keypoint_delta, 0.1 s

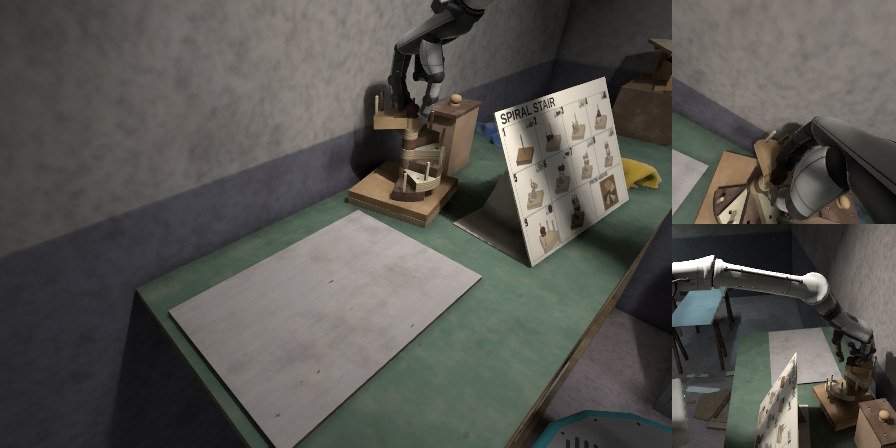R 168 263 840, 2 100 0, -59 1 81, 36, tips 21 38 177, 34 95 178, 9 95 178, -14 57 93, -30 56 85. Base. Camera 1349, 0 56 83, 100 1 0

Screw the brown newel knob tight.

R502499501510501507485500496t500500500i500500500m500500500l500500500 B500500500
